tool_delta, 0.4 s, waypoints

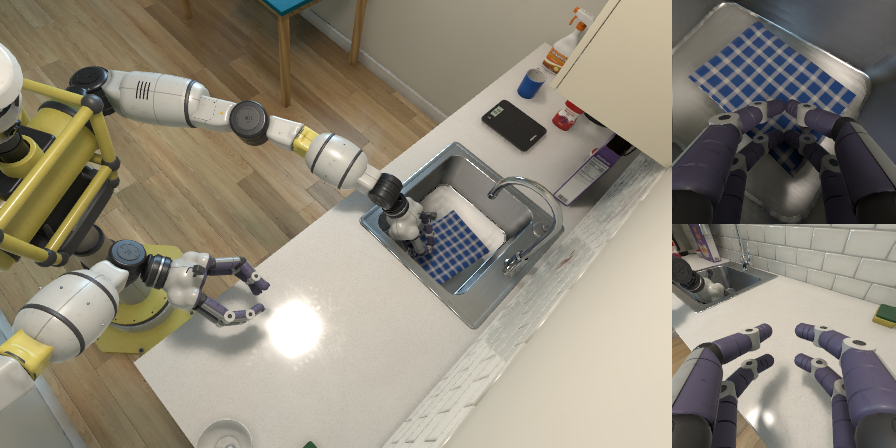R -128 1132 362, 90 42 -11, -12 0 -99, 37, tips 29 -31 234, 29 31 234, -29 31 234, -29 -31 234. L 431 1378 659, 55 82 -15, -25 0 -97, 0, tips 29 13 235, 29 -11 234, -29 -11 234, -29 11 234. Camera 2160, 7 88 47, 100 -8 0

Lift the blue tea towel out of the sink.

R500500500500500500501t500500500i500500500m500500500r500500500 L502500498t500492500i500506500m500506500r500494501
